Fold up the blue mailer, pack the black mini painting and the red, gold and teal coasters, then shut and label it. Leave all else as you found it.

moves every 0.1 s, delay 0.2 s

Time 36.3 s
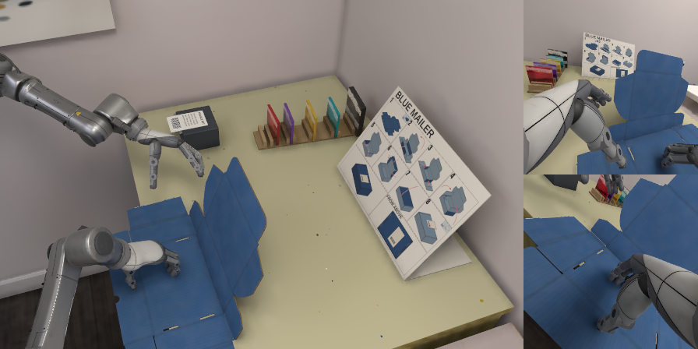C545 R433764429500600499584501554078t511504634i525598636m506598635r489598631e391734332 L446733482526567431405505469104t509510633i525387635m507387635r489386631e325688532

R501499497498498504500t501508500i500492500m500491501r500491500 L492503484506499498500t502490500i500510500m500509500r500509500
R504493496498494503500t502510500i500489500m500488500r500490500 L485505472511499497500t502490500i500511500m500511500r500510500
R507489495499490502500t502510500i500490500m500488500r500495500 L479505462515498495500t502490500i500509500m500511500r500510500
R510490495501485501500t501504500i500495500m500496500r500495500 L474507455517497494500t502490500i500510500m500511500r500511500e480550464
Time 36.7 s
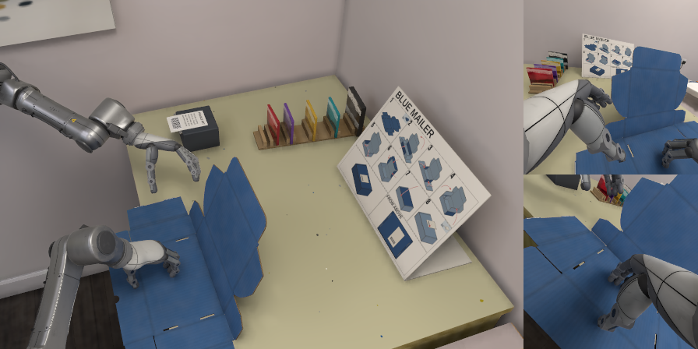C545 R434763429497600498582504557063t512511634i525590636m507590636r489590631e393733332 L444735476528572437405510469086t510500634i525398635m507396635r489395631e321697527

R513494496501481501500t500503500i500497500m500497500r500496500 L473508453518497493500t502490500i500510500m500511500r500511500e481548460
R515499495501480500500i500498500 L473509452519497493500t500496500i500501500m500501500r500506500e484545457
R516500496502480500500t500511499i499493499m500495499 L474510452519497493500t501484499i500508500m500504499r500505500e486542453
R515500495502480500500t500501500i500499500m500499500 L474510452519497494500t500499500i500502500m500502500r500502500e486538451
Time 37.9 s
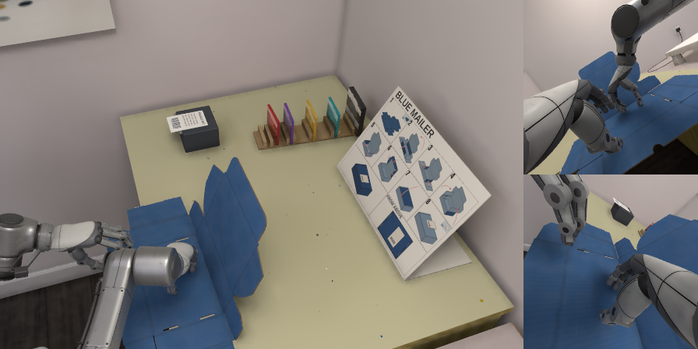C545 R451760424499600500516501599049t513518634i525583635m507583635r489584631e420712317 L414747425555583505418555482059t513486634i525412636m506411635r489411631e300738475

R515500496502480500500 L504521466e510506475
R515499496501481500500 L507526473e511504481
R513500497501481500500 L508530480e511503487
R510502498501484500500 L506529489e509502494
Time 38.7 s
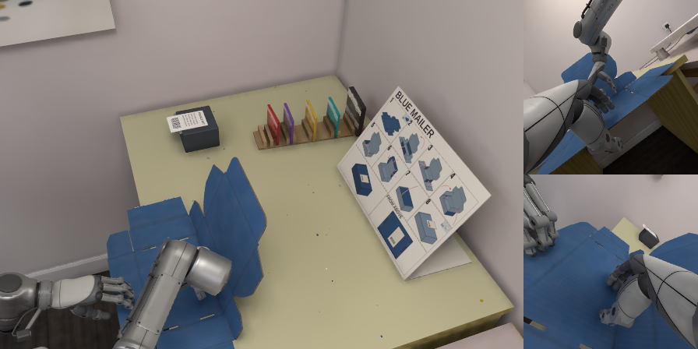C545 R462763421499600502466497594049t513518634i525583635m507583635r489584631e433697322 L417767406556582511420557485059t512487634i525412636m506411635r489411631e305742458

R499512500 L511499505
R499513499500500500500 L516495507
Rt500501501m500501500 L517489507t500498500i500502499m500502500r500502500
Ri500501500 L513481505500500502500t500496500m500501500
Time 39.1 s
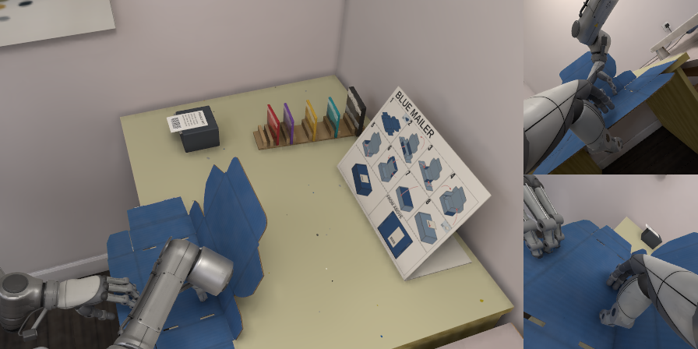C545 R462764421500600501466499594050t513517633i525583635m507583635r489584631e433697323 L420767407556582511420557485059t512487634i525412636m506411635r489411631e307742459

L510475504499500504500t501489500i500505500m500503500r500505500
Rt500501501 L511473505499499506500t500499500i500502500r500502500e514500495
L515473507499499508500t500499500i500504500m500505500r500504500
Rm500501501 L519475508499500508500t500499500i500503500m500505500r500504500
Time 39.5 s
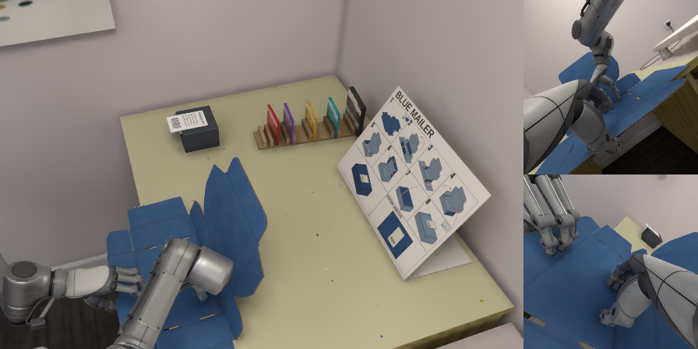C545 R462764421500600501466499594050t513518634i525584635m507583635r489584631e433697324 L425758410552585510417553484057t512489634i525416635m506414635r489415631e313742457

Ri500500501 L522479509498501507500t500498500i500504500m500505500r500505500
Rt500501502 L525484510499500505500t500498500i500504500m500505500r500505500
L526490511500500504500t500497500i500504500m500505500r500505500e532495508
L526497512500500502500t501497500i500504500m500505500r500505500e531494514
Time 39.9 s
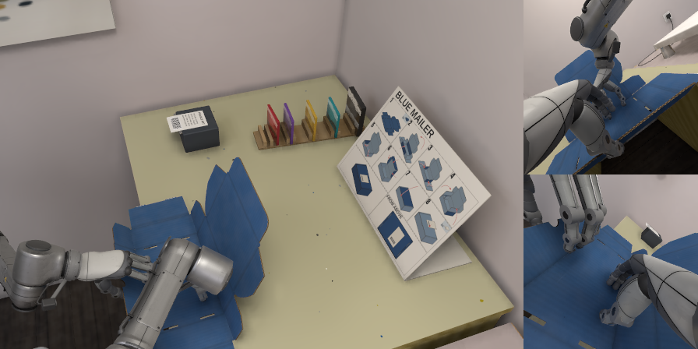C545 R462764421500600501467499594049t513518634i525584636m506583635r489584631e433697324 L433750412543590508412544483060t511496633i525420635m506419635r489419631e323742455

L526504512i500504500m500505500r500505500e528493520
L522510511t501493501i500501500m500501500r500504500e522492521
Rt500500499i501500500 L518513510t501487500i500504499m500501499r500503500e515493516
L512513507t500492501i500501500m500499500e507497508
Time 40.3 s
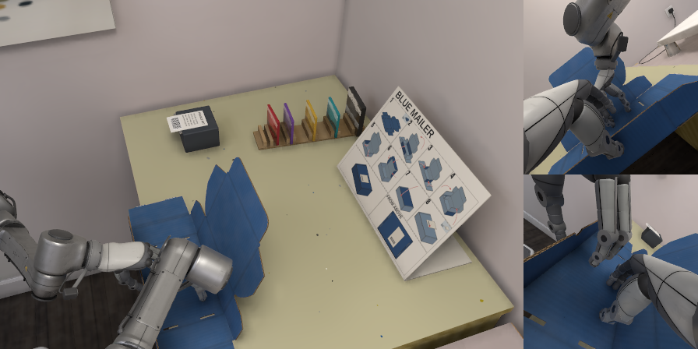C545 R462763421500600500466500594049t513519635i524584636m506584636r489584631e433697324 L443750416541591508411542483052t511493633i525424635m506425635r489426631e334739462

Rm500500499 L507510505t500495500
R499513498i501501500m500501500 L504505503t500492500i500505500m500504500r500499500
Lt500491499i500506499
L501503502t501489499i500506499
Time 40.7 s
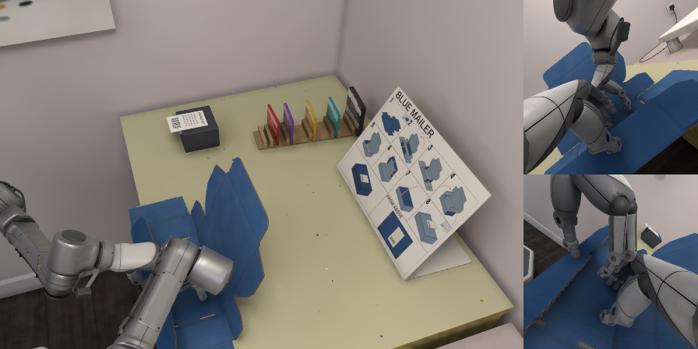C545 R462764421500600501467499594050t513518634i525583636m507584635r489584631e433697323 L446753418541591508411542483045t512487634i525426635m506425635r489427631e337738464

Lt501486499m500502500
Lt501485499i500502500
Rm500499500 Lt501484498i499502499m500502499
Rt500501501 Lt501483498i499502499
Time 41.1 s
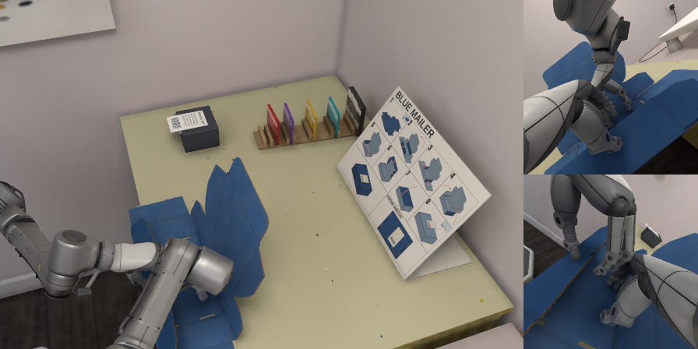C545 R462764421500600501467499594050t513518634i525584635m507584635r489584631e433697324 L446753418541591508411542483038t513485634i525432634m506429635r489426631e336738464

Lt501482497i500502499
Lt501482498i500502500m500501500
Lt501482497i500502500
Lt501482497i500502500m500501500
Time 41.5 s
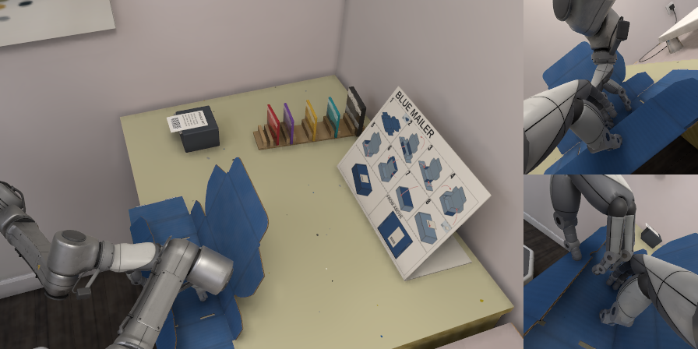C545 R462764421500600501467499594049t513518634i525584635m507583635r489584631e433697324 L446753418541591508411542483031t514480634i524435633m506431634r489426631e336738464

Rm500501500 Lt501481496i500502499
Lt501481496i500502499m500501499
Lt501496501i501490502m500495501
Li501489503
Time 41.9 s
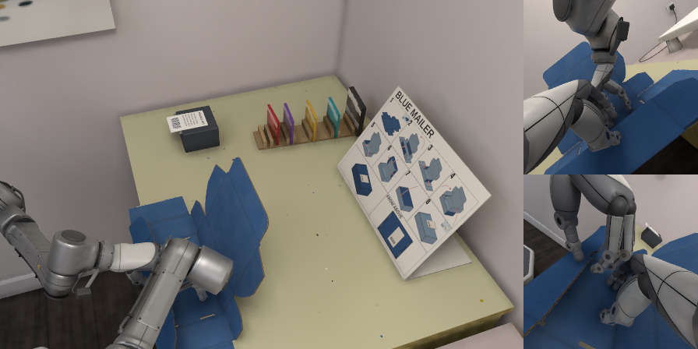C545 R462764421500600501467500594050t513518634i525584635m507584635r489584631e433697324 L445753417541591508411541483023t515474633i524437632m506432634r489426631e336738464

Lt500498502m500495502
hold
Rt500500501 L501504502500500500500t501496500
L498502501500500502500t500499500i500496500m500497500r500496500
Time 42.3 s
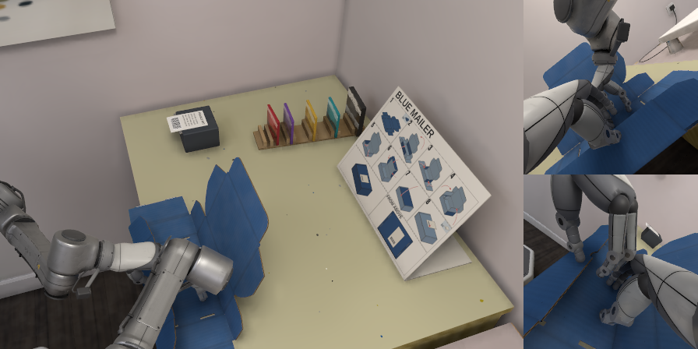C545 R462764421500600501467500594050t513518634i525584635m507584635r489584631e433697324 L446753417541591508411542483032t514474635i525427635m506426635r489426631e337738464

L494499498499500504500t499504500i500493500m500493500r500493500
Ri500500499 L489497496499500508500t500501500i500498500m500498500r500498500
L484496496498500511500t499504500i500497500m500497500r500498500e505499498
L482499499498500512500i500501500m500501500r500501500e508496509
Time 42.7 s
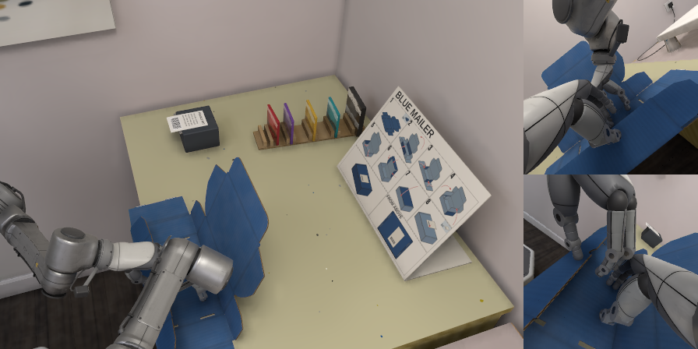C545 R462764421500600500467500594050t513518634i525584635m507584635r489584631e433697324 L444752417537593507409537483036t514474635i525422635m506422635r489421631e337738463

Ri500500501m500499500 L482505505498501513500t499507499i500496500m500496500r500496500e507495515
L483508514498504514500t498510499i500493500m500493500r500493500e502495520
L485508524498507514500t498513499i500490500m500490500r500490500e498494526
L487506533499510515500t498512499i500489500m500489500r500489500
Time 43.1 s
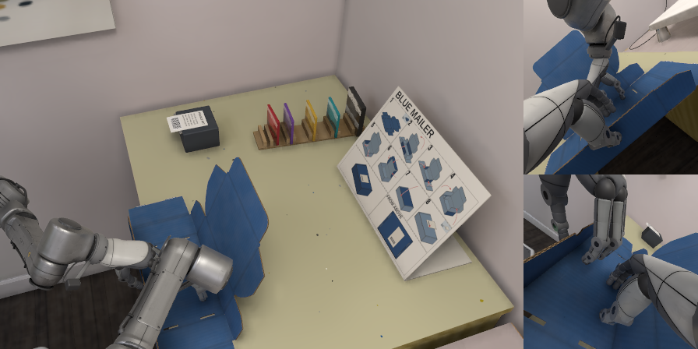C545 R462764421500600500467500594050t513518634i525584635m507584635r489584631e433697324 L436753417520598504404520483042t514479634i525420636m506420635r489420631e339737465

Rt500499500 L488505539499511515500t498510500i500489500m500489500r500489500
L491505537499511514500t499508500i500489500m500489500r500489500
L496507531499509511500
L501510522499507508500
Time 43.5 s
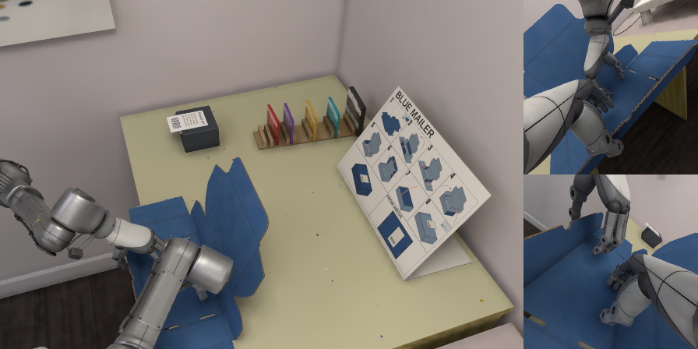C545 R462764421500600500467500594049t513517634i525583635m507583635r489584631e433697324 L429756432497600501400497499073t511494634i525405636m506405635r489405632e338732482

Rt500501500i499501500 L504514513
L504516507500501502500
L501517503
L500514501
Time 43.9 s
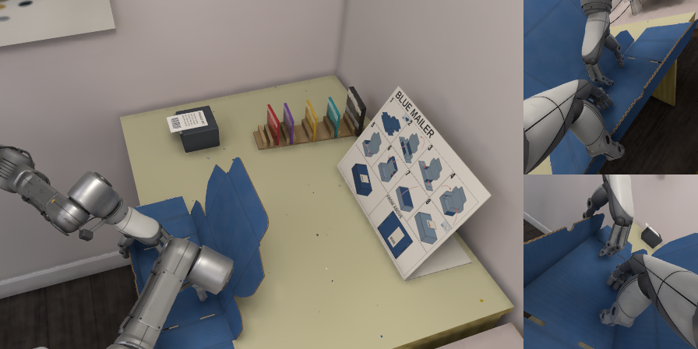C545 R462764421500600501466499594050t513517634i525583635m507583635r489584631e433697323 L429761439490599501401490505080t511497633i525401636m506401635r489401631e338730487

Ri500501500m500501500 L499511501
L498512501
Lt500499501
Rt500501501
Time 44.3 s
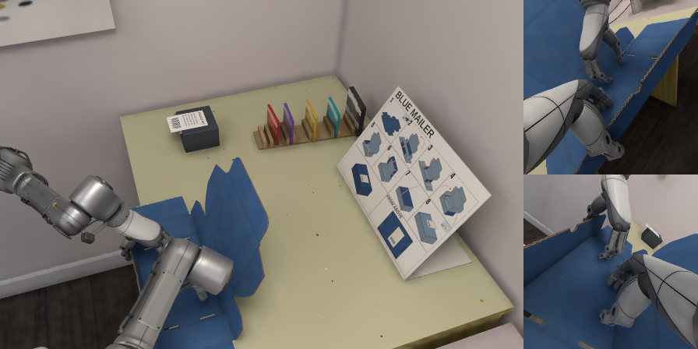C545 R462764421500600501466499594050t513518634i525583635m507583635r489584631e433697324 L430763439492600500400492506079t511497633i525402635m506402635r489401631e337730487

Rm500500501 Lm500498501
hold
R499509498
R498503497502501502500i500501501 Lt500499500
R497495495502504502500 Lm500497502
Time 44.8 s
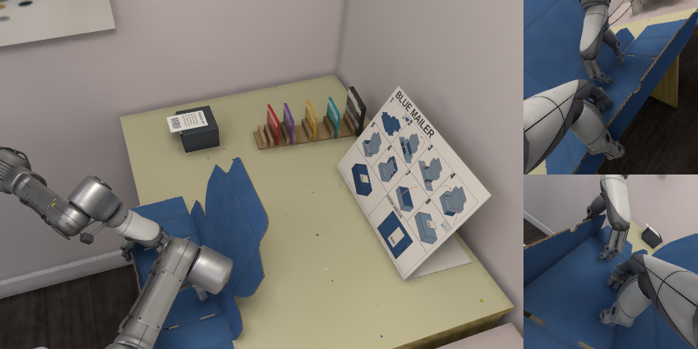C545 R462764421500600501466500594050t513518634i525584635m507584635r489584631e433697324 L430763439493600500400493506079t511497634i525402635m506402635r489401631e336731487

R495485492502509503500i500499500 Li499498500
R494478489502513504500 Li499497500m500495502
R493479486502517505500m500500499 Li499496500m500494502
R493482484502519505500t500499500 Li499496500
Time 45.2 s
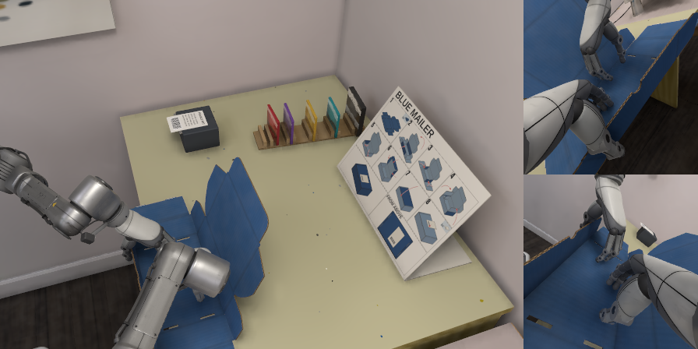C545 R461760419498600502474497597049t513519635i525584636m507584636r489584631e432697319 L430763439493600500400493506077t511497634i525403635m507404635r489401631e336731487

R493483484502520505500 Li499496500m500494502
R492484484502520505500t501504500i500496500m500496500r500497500 Lt500499500m500494502
R492485484502519505500t501506499i500495500m500492500r500495500 Lt500499499i499495499m500493501
R492488483502519504500i500495500m500494500r500495500
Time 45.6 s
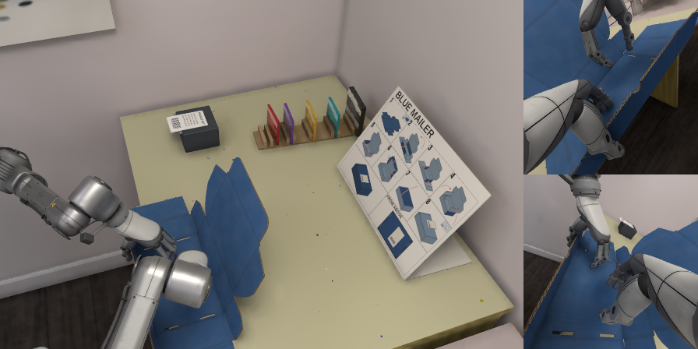C545 R457751412491599507505493600048t513519635i525583635m506583635r489584631e427698304 L430763439493600500400493506078t511497634i525403636m506403635r489401631e336731487

R494491482502519504500t501505500i500495500m500495500r500495500
R493495481502519505500i500495500m500496500r500495500 Lm501493502
R493497481502519505500t500503500r500495500 Lm501492502
R493499481502520505500t500503500m500499500r500497500 Li499495500
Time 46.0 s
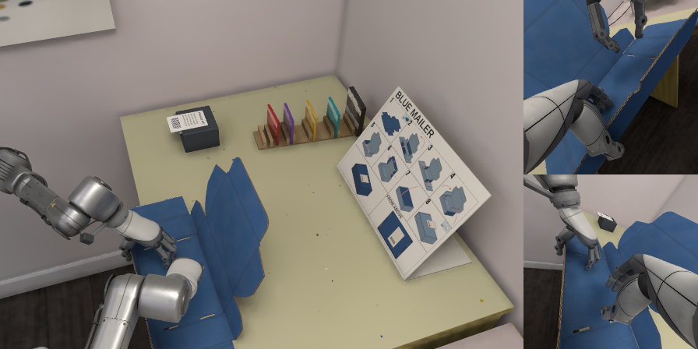C545 R454747404488598513533491594034t514525634i525576635m506576635r489577631e418703293 L430763439493600500400493506077t511496633i525402635m506402635r489401631e336731487

R494499481502520505500t501512497i499493498m500497499
R493499481502519505500t500501500i500499500m500500501 Lt500501500
R493498481501519504500i500501500 Lt500501501i500496500m501491503
R493498481501519504500
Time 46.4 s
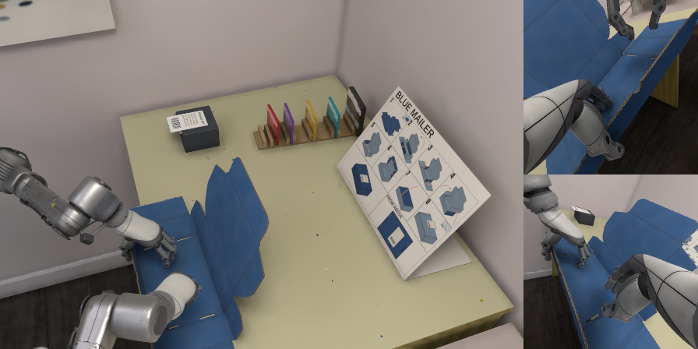C545 R451746396486597521559491580022t516533633i524570634m506573635r489574631e407709286 L430763439493600500400493506078t511496633i524401635m506402635r489401631e336731487

R493498481501519505500
R493499481502519505500m500500499 Li500499500m500490502
R493499481502519505500 Lm500496502r500501500
R493499482501519505500 Lt500493501i500504501m500501501r500504500
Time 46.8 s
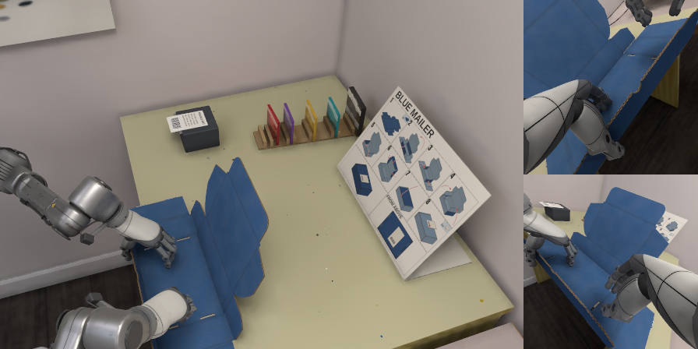C545 R448745388486595527579494561029t515528634i525574635m506574636r489574631e395715282 L430763439493600501400493506081t511498634i525397635m507403635r489401631e336731487

R493501483501518504500 Lt500487500i500508501m500504500r500505500
R494507486501515503500 Lt501482500i500511501m500505500
R495516491500511503500 Lt500487500i500510501
R499523497500507502500 Lt500493499i500510500m500506500r500503500
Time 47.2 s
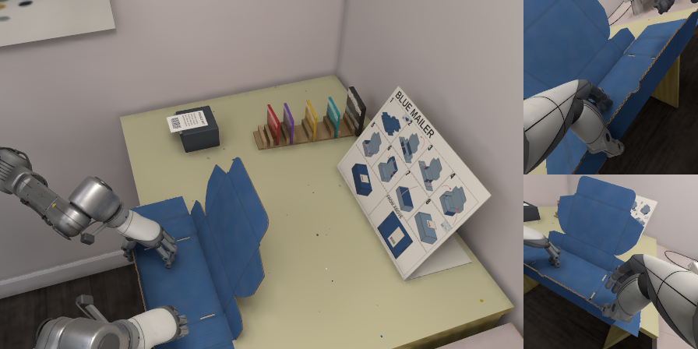C545 R446745381488594533592498538029t515528634i525574635m506574635r489574631e384721281 L430763439494600500400494506070t512488634i525399636m507405635r489405631e336731487

R505526501 Lt499496499i500509500r500505500
R513521506501500500500 Lt499499499i500508500m500503500
R520513509503500501500 Lt499501500i500507501
R524505514506500502500 L496510500t499501500i500506501
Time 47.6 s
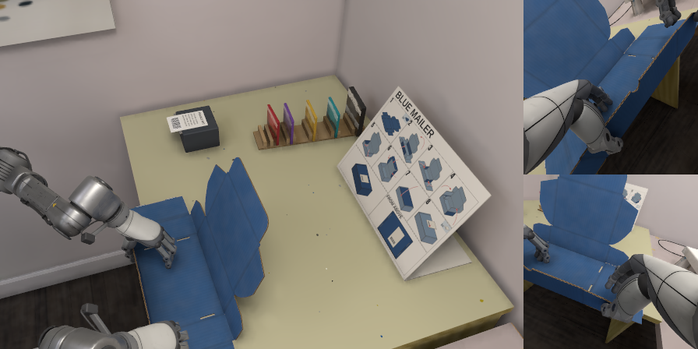C545 R448755381488593535594500533030t515528634i525574635m506574635r489574631e380724284 L430763439494600500400494505068t512488634i525399635m507408634r489410631e336731487

R522502519509500503500 Li500508501m500503501r500502500
R518501523512500504500 Lt499505500i500504501m500494501r500490500
R511501526514500504500 Lt499506500
R502501528515500505500
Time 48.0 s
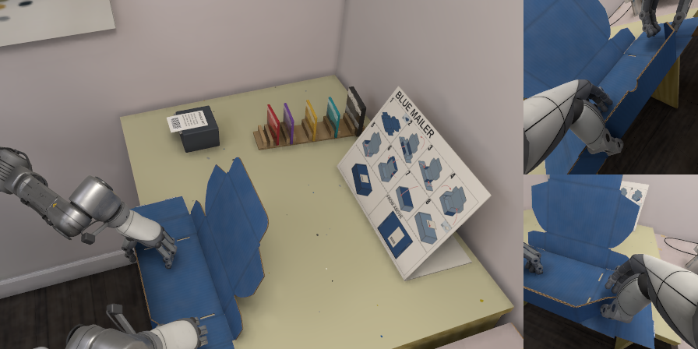C545 R457756389483587546594501533032t514526634i525574635m506574635r489574631e385725289 L430763439494600500400494505070t512490634i525399635m507408634r489410632e336731487

R494501529516501505500t501504499 Li500506501r500499500
R488502526516501505500 Lt500503500i500505501m500493501r500499500
R482502520514501504500 Li500506501m500492501
R480501514510500504500t500501500 Lt500502500i501507501m500490502r500499500
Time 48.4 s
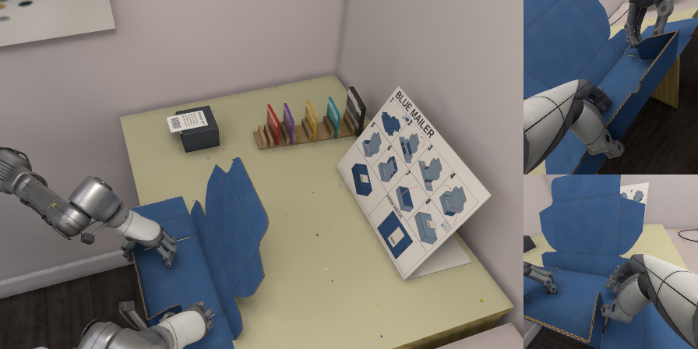C545 R455756401478574564594500533029t515528634i525574635m506574635r489574631e383729295 L430763439494600500400494505076t511495634i525398635m507407634r489401632e335731487

R480501510507500503500t500500501 Lt500501500m500489502
R483500507 Li501508501
R486501504502500501500 Li501509501m499488501
R492500502t500498500 Li501510501m499487501
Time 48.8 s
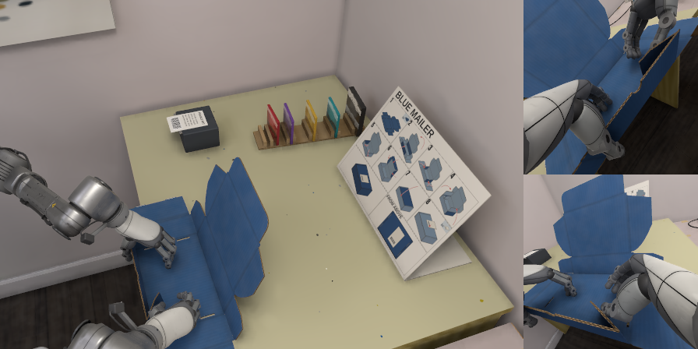C545 R448756405475565571594500533028t515530634i525574635m506574635r489574631e378732296 L430763439494600500400494505079t511497634i525398635m507406634r489400632e335731487

R496500501501500500500 Li501511501m499486501
Rt499497500 Lt500499500m500486502
Rt499496500 Li500512501m500486502
Rt499495501 Lt500498500i500512501
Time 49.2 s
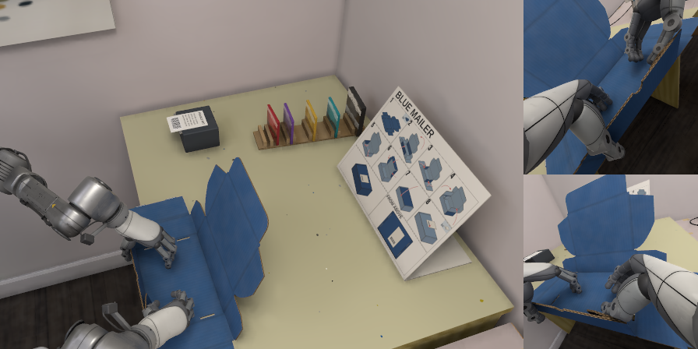C545 R446756406475564573594500533027t515531634i525574635m506574635r489574631e375733296 L430763439494600500400494505082t511499634i525398635m506404634r489400632e335731486

Rt499495501 Lt500497500i500512501m500486502
Rt499495501 Lm500486502
Lm501485501
Rt499496500 Lt500497500
Lm501484501
Rt499495500
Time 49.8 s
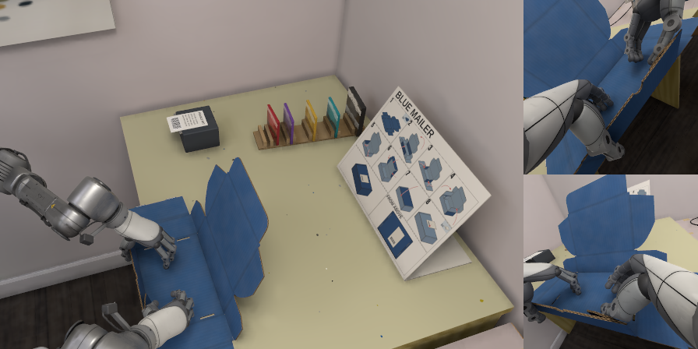C545 R446756406475564573594500533029t515529634i525574635m506574635r489574631e375733296 L430763439494600500400494505078t511497633i526403636m506403635r489400632e335731486

Li499508501
Lt500498501m501485502
hold
Li499507500m501486501
R501501500 Li499505500
R505500499498500500500 Li499504500
R511500496496500499500 Li499502500m501487501
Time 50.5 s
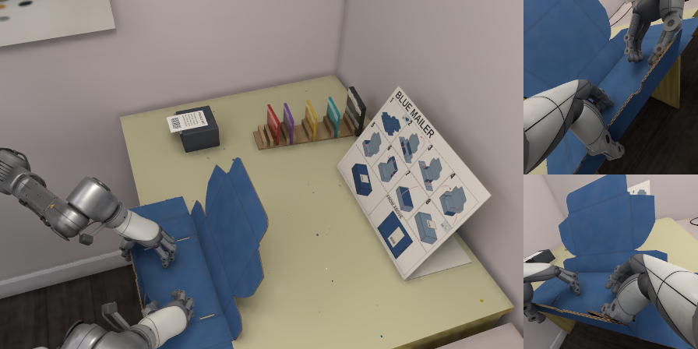C545 R446756406475564573594500533030t515528634i525574635m506574635r489574631e375733296 L430763439495600501400495505078t511497634i525406636m506400635r489400632e335731486

R519499493495501498500 Li499501500m501488501
R523499489493501497500t500499500 Li499500500
R523498485490500496500t500501500 Li499498500
R520497480487500495500t500503500 Li499497500m502488502
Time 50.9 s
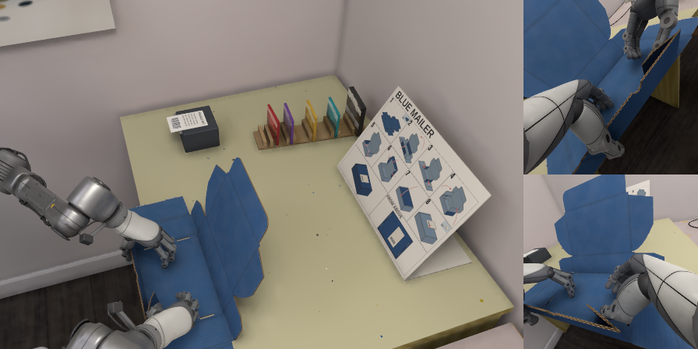C545 R451756404476568569595500533033t514524634i525574635m506574635r489574631e380731296 L430763439494600501400494505076t511496634i525406636m506400635r489400632e335731486

R516496475485500495500 Lt500500499i499496500m502489502
R511496474485500495500
R506496477487500495500 Li500495499
R502497484491500497500 Lt500501500i500495499
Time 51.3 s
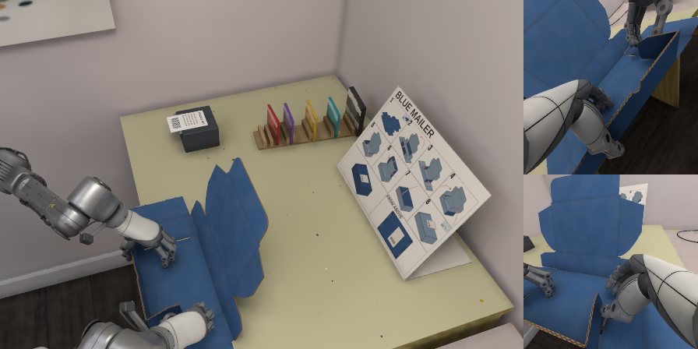C545 R459756394481581555595500533031t515527634i525574635m506574635r489574631e387726292 L430763439494600501400494505076t511495634i524405636m507400635r489400632e335731487

Li500495499m501489501
R500500499 Lt500501501i500499500
hold
Li501501500m501490502
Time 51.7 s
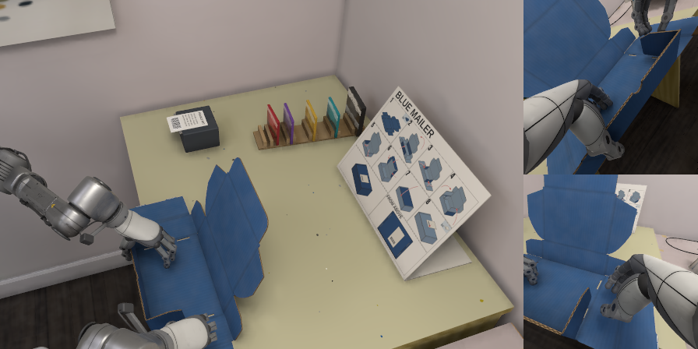C545 R460755388484587546595500533030t515527634i525574635m506574635r489574631e387724289 L430763439494600501400494505079t511496633i524401635m507400635r489400632e336731487

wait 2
R501501502
hold
R500500502 Lt500499500m501491503
hold
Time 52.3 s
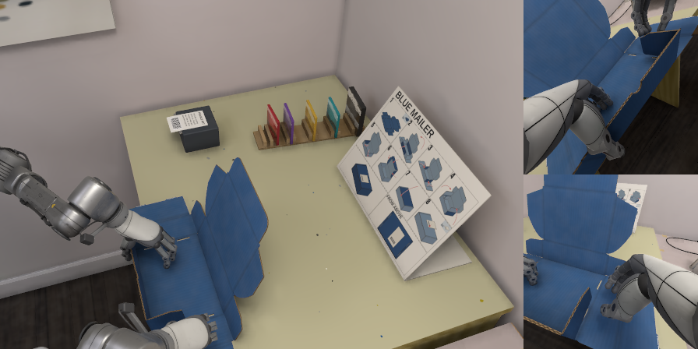C545 R460755389484587546595500533030t515527634i525574635m506574635r489574631e388724290 L430763439494600501400494505080t511497634i525401635m507400635r489400632e336731486

hold
R503498501499503499500
R507495501498506499500
R513491501496510500500
R518488501494515500500 Lt500499499m501491502
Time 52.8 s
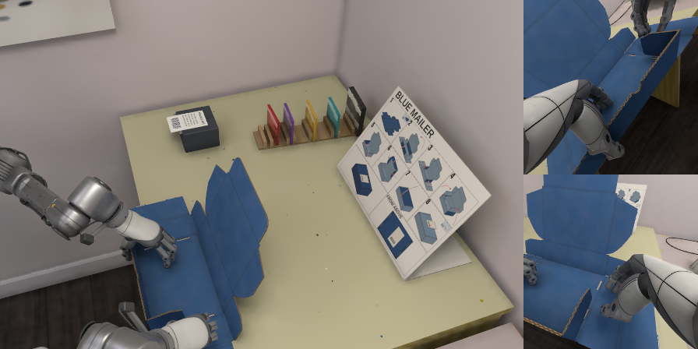C545 R461755389486588546595500530030t515527634i525574635m506574635r489574631e388725292 L430763439494600501400494505080t511497634i525401635m507401635r489400632e336731486

R521486502493518499500
R522486503493518499500
R524486504494517499500
R527488505494515499500e521498528 Lm500491502
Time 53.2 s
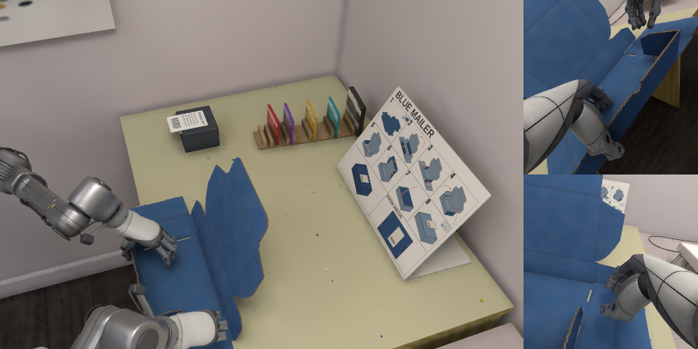C545 R469750389495591541600501509030t515527634i525574635m506574635r489574631e391728302 L430763439494600501400494505079t511496633i525401635m507401635r489400632e336731486

R531492508495511499500e524493525 Lt500500501
R533497511497506499500e524491522
R529506510 Lt500500501
R522515508
